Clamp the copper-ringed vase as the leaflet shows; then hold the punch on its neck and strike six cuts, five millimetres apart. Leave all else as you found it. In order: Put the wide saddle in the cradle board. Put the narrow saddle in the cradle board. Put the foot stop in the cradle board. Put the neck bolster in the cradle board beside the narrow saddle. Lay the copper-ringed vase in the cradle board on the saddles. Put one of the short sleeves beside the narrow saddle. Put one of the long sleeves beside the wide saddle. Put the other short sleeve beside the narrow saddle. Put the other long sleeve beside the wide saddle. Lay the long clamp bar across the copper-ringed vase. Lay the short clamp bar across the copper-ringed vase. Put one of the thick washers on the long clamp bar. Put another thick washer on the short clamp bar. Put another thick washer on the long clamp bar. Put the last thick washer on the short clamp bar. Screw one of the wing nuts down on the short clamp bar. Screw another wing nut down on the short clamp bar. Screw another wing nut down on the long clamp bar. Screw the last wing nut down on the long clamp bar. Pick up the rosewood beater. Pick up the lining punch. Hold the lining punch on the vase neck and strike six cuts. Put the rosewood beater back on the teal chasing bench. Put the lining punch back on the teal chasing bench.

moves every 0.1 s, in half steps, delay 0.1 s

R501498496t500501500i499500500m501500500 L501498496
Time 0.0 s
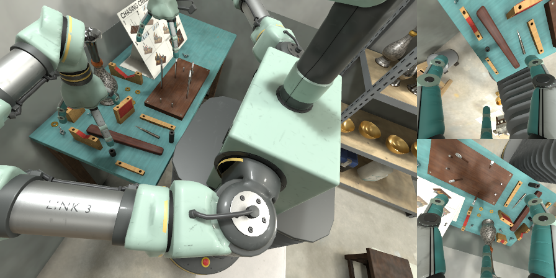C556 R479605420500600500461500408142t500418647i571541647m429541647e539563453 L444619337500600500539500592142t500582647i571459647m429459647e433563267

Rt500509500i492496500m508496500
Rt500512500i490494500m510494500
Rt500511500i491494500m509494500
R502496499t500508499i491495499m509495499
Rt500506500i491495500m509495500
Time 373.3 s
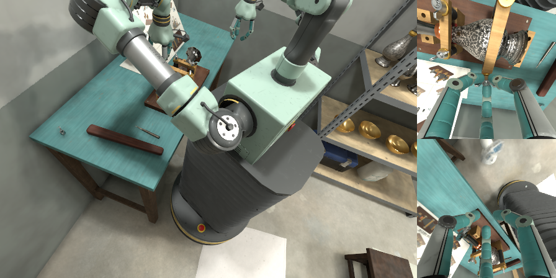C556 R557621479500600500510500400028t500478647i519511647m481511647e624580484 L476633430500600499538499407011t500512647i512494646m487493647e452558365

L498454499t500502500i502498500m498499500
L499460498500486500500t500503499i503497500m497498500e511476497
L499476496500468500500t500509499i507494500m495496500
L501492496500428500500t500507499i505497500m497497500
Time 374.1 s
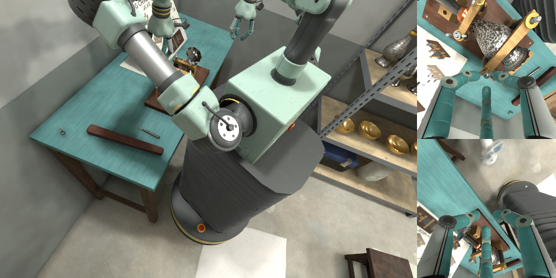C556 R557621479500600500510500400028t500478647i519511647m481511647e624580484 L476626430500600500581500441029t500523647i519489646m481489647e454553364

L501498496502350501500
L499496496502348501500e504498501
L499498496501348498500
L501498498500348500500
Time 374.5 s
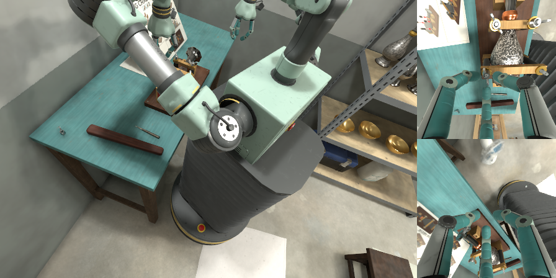C556 R557621479500600500510500400028t500478647i519511647m481511647e624580484 L476626430500600500597500524028t500522647i519489646m481489647e454553364

L501498498500350500500
L501496498500350500500
L501498496502350501500
L501498496502348501500e505494504
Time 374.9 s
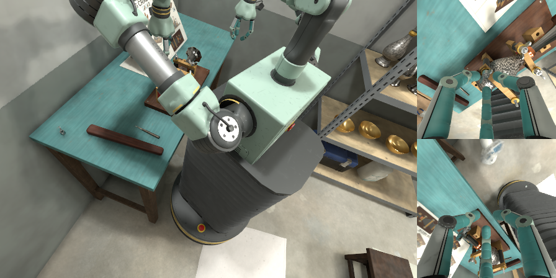C556 R557621479500600500510500400028t500478647i519511647m481511647e624580484 L476626431500600500544500590028t500522647i519489646m481489647e455553364

L501498496500348500500
L501496496500348500500
L501498496500350500500
L499498496500350500500
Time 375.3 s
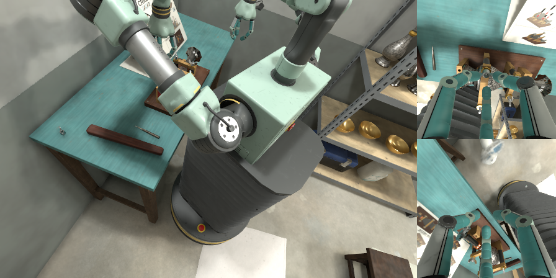C556 R557621479500600500510500400028t500478647i519511647m481511647e624580484 L476626430500600500458500591028t500522647i519489646m481489647e455551364

L499498498500350500500
L499498498500348500500
L501498498500348500500
L501498496500350500500
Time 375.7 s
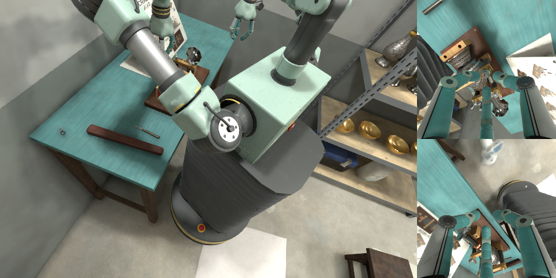C556 R557621479500600500510500400028t500478647i519511647m481511647e624580484 L475626430500600500403500526028t500522647i519489646m481489647e456551364

L501496496502350501500e509490505
L501496496502350501500
L501498496500356500500
L501498496501398498500
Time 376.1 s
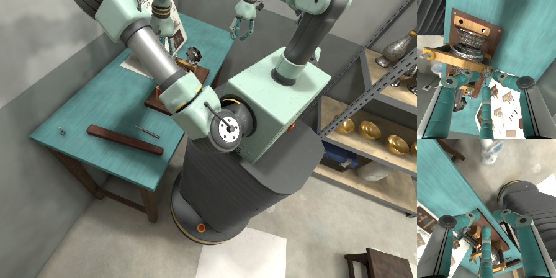C556 R557621479500600500510500400028t500478647i519511647m481511647e624580484 L475626430500600500418500443028t500522647i519489646m481489647e457549364

L499498498500444500500
hold
hold
L501498496
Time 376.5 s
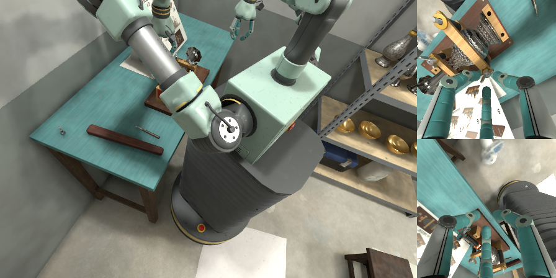C556 R557621479500600500510500400028t500478647i519511647m481511647e624580484 L475626430500600500452500412028t500522647i519489646m481489647e458548364

hold
L501500496500504500500
L501510496500522500500
L501524496500540500500
L501534496500538500500
